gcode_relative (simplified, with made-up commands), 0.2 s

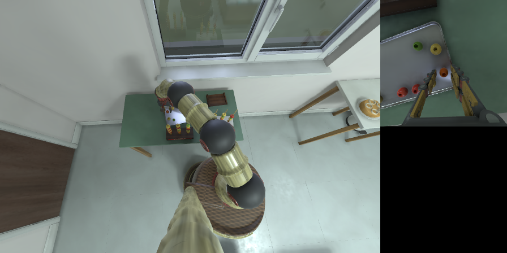R 537 498 34, 1 0 -100, -13 99 0, 41. Base. Camera 35 210 1082, 35 6 -93, 18 -98 0

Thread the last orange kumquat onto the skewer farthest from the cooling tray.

G91 G1 X-0.1 Y-0.2 Z-0.9 A0.0 B0.0 C0.0 S19.8
